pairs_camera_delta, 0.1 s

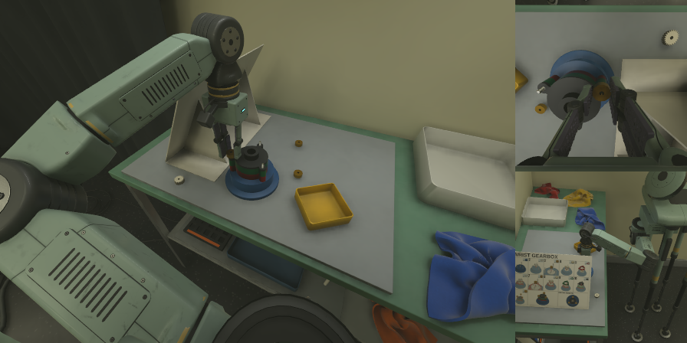R -69 -56 523, 0 71 71, -90 -31 31, 25. Base. Head 18 45. Camera 458, 0 -71 -71

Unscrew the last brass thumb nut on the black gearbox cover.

position x=-1 y=+0 z=+0 rotation rx=+0.0 ry=-11.8 rz=-11.9 grip=-4 | base forward=+0 left=+0 turn_left=+0.0 | head pan=-0.1 tilt=+0.0
